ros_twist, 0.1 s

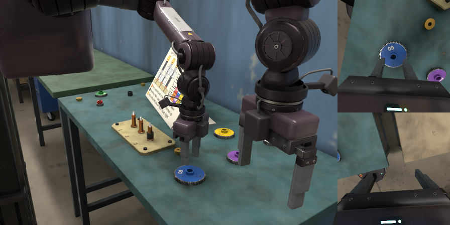R 331 -437 1090, 0 0 -100, 0 -100 0, 110. L 375 -88 928, 0 1 -100, 86 51 0, 45. Base. Camera 32 -748 1362, 36 85 -38, 92 -39 0

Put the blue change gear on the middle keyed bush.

right_twist: {linear: {x: 0.000, y: 0.000, z: 0.000}, angular: {x: 0.00, y: 0.00, z: 0.00}}
right_gripper: {position: 0.110}
left_twist: {linear: {x: -0.002, y: -0.005, z: -0.057}, angular: {x: 0.00, y: 0.00, z: 0.00}}
left_gripper: {position: 0.045}
cmd_vel: {linear: {x: 0.000, y: 0.000}, angular: {z: 0.00}}
